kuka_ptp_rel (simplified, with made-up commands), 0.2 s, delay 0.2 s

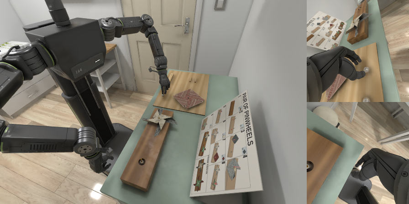R joints 91 59 -124 107 -101 58 -39, 439 -260 840, 0 60 -80, 1 -80 -60, 8, tips 12 25 104, 13 53 106, 5 37 62, -8 34 55, -18 33 50. L joints 63 82 -106 114 79 -17 -17, 379 307 815, 0 0 -100, -69 72 0, 28, tips 13 -19 104, 20 -60 106, 5 -60 106, -8 -33 56, -17 -32 50. Torso joints 752. Base. Camera 782 -376 1438, -43 60 -67, 84 54 -6

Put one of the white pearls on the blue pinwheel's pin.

R: PTP_REL {A1 0.01, A2 0.03, A3 -0.01, A4 0.05, A5 -0.03, A6 0.00, A7 0.03}
R: GRIP(7.7)
L: PTP_REL {A1 -0.99, A2 -1.12, A3 -0.26, A4 -1.36, A5 -0.41, A6 1.25, A7 0.13}
L: GRIP(28.2)
